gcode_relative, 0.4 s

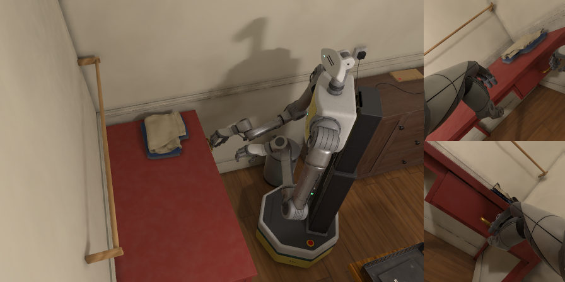R 629 -99 712, 48 28 -83, 72 41 56, 6, tips 17 39 134, 25 62 135, 6 62 135, -12 63 131. L 417 114 890, 41 9 -91, -89 -19 -42, 58, tips 13 -14 134, 25 -88 135, 7 -88 135, -11 -89 131. Base. Camera 327 1311 2328, 15 -66 -74, -97 -23 0

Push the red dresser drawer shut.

T1 G91 G1 X5.3 Y2.8 Z0.2 A0.0 B0.0 C0.0 S8.2
T2 G91 G1 X0.0 Y0.0 Z0.0 A0.0 B0.0 C0.0 S58.7
